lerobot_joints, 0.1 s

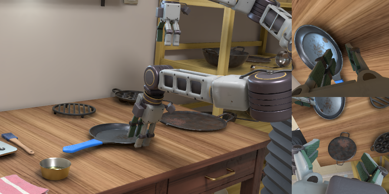R joints 14 106 0 102 109 -101 12, 440 -548 320, 0 0 -100, 0 -100 0, 112. L joints 77 -13 -89 55 -103 64 -90, 575 -299 41, 14 -35 -93, -33 87 -37, 40. Torso joints 250. Camera 881 1061 499, -22 -95 -23, -97 21 8
{"right_j1.pos": 14.5, "right_j2.pos": 106.5, "right_j3.pos": 0.0, "right_j4.pos": 102.0, "right_j5.pos": 109.0, "right_j6.pos": -100.7, "right_j7.pos": 11.6, "right_grip.pos": 100, "left_j1.pos": 77.4, "left_j2.pos": -13.3, "left_j3.pos": -89.0, "left_j4.pos": 55.3, "left_j5.pos": -102.7, "left_j6.pos": 64.1, "left_j7.pos": -90.0, "left_grip.pos": 35, "t1.pos": 249.9}

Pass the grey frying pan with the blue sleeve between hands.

{"right_j1.pos": 14.5, "right_j2.pos": 106.5, "right_j3.pos": 0.0, "right_j4.pos": 102.0, "right_j5.pos": 109.0, "right_j6.pos": -100.7, "right_j7.pos": 11.7, "right_grip.pos": 100, "left_j1.pos": 76.6, "left_j2.pos": -14.3, "left_j3.pos": -89.4, "left_j4.pos": 53.4, "left_j5.pos": -102.8, "left_j6.pos": 63.3, "left_j7.pos": -90.8, "left_grip.pos": 35, "t1.pos": 250.0}
